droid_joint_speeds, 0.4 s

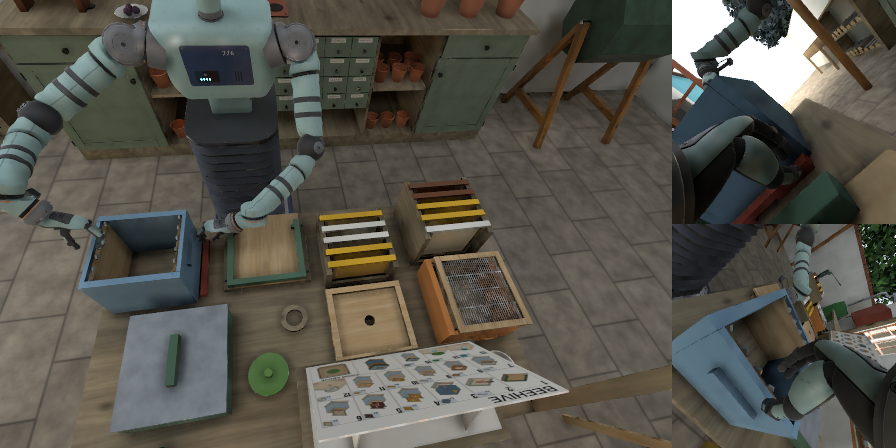R joints 39 60 -19 77 126 -92 -61, 540 -357 204, 29 0 -96, 0 100 0, 40, tips 12 13 104, 18 66 105, 4 66 105. L joints 44 13 -49 66 105 -52 -56, 446 -97 42, 0 -39 -92, -1 92 -39, 18, tips 12 -24 104, 18 -54 105, 4 -54 105. Torso joints 248. Base. Camera 1065 144 985, -55 16 -82, 16 98 8

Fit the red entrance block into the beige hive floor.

[-0.09, -0.15, 0.00, -0.13, -0.15, 0.10, -0.23, 0.50, 0.000, 0.000, 0.000, 0.000, 0.000, 0.000, 0.000, 0.000, 0.000, 0.00, 0.00, 0.00, 0.00, 0.00, 0.00, 0.00, 0.79, 0.000, 0.000, 0.000, 0.000, 0.000, 0.000, 0.000, 0.000, 0.000, 0.000, 0.000, 0.000, 0.000]
